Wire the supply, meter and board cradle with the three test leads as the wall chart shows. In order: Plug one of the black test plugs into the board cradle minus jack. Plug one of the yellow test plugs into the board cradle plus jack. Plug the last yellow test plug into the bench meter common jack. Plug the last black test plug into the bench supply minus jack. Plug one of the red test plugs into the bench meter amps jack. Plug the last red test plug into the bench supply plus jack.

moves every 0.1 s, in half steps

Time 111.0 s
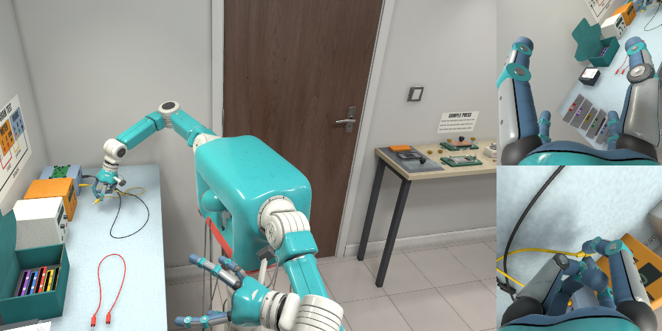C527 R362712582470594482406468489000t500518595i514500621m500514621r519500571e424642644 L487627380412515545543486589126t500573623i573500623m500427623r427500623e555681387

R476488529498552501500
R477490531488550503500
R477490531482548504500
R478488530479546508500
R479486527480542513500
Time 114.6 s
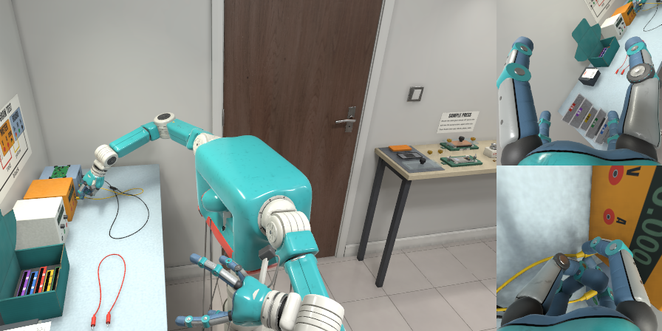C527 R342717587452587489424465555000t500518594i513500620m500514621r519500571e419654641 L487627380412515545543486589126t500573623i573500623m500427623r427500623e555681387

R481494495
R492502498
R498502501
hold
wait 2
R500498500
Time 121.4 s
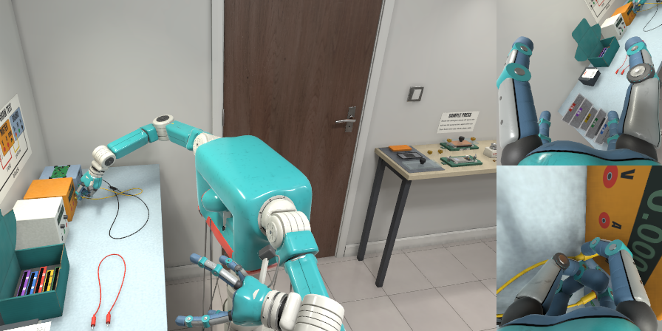C527 R341718587452587489424466555000t500519595i512500619m500514620r519500571e418656640 L487627380412515545543486589126t500573623i573500623m500427623r427500623e555681387

R497496499
R501496502
R505498501
R505498501
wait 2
Ri509500498m500508498
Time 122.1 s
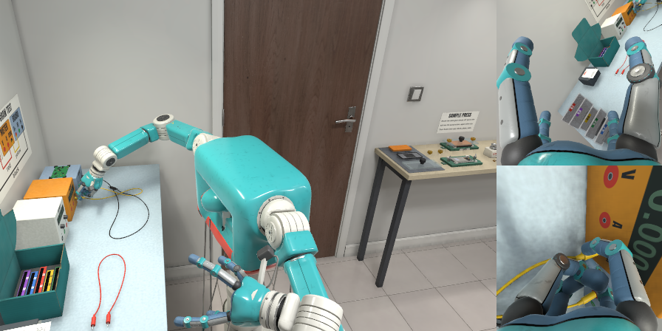C527 R341718587451586488424465555000t500519594i513500619m500514620r519500571e419655640 L486627380412515545543486589126t500573623i573500623m500427623r427500623e555681387

Ri511500498m500511498
Ri511500498m500511498
Ri512500498m500512498
Ri509500503m500508503
Ri505500505m500504504
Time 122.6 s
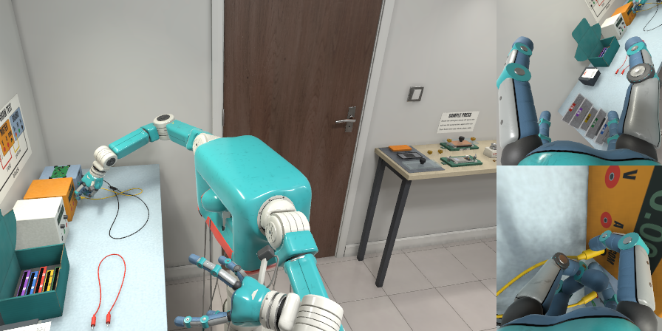C527 R342718587451587488424465555000t500519595i524500616m500526617r519500571e419655641 L487627380412515545543486589126t500573623i573500623m500427623r427500623e555681387

Ri499500504m500499504
Ri498500504m500498503
Rm500498502
hold
hold
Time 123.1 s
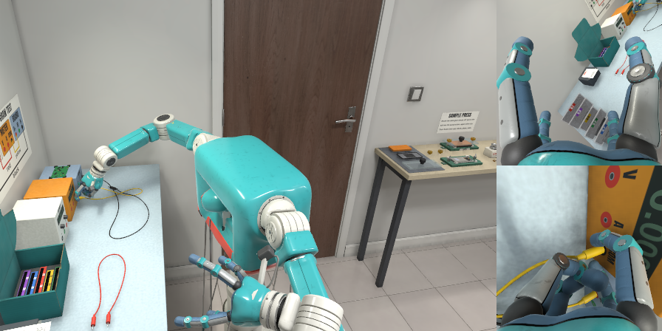C527 R342718587451587488424465555000t500519595i527500623m500527623r519500571e419655641 L487627380412515545543486589126t500573623i573500623m500427623r427500623e555681387

R514482503
R526466508
R535446511500502500500
R540438515501508497500
R546456540502522492500
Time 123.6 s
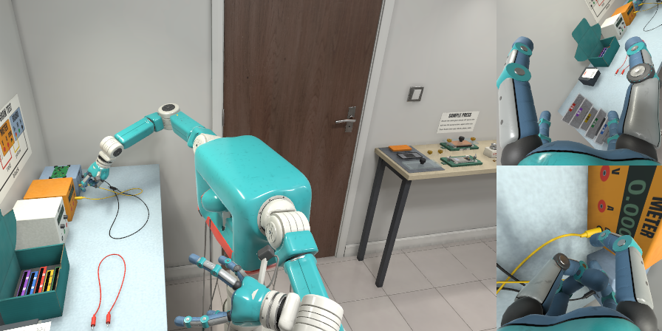C527 R350707590452587491427466559000t500519594i527500623m500527623r519500571e424644644 L487627380412515545543486589126t500573623i573500623m500427623r427500623e555681387

R550480566504538488500
R550496582503544489500
R549508587500544493500
R548512586499542503500
R545510581499540510500
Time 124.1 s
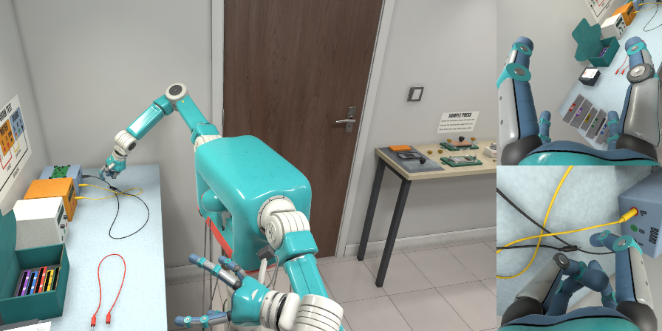C527 R363708613456589511454467583000t500519595i527500623m500527623r519500571e434623645 L487627380412515545543486589126t500573623i573500623m500427623r427500623e555681387

R539510568499534510500
R531510554501528509500
R516514530501520506500
R504518510502510503500
R498512501501504502500
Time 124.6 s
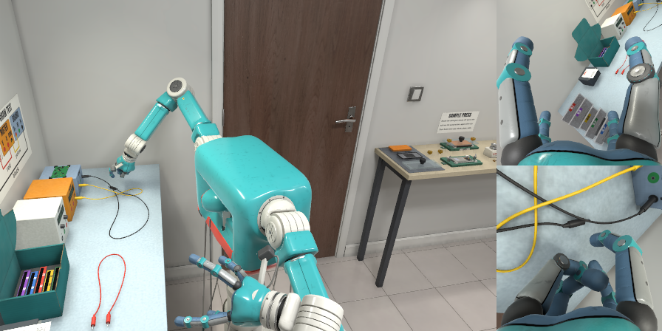C527 R369712623454586520473464589000t500519594i526500623m500527623r519500571e436616643 L487627380412515545543486589126t500573623i573500623m500427623r427500623e555681387

R499502498
hold
hold
R506516491503496498500
R513532483507494496500
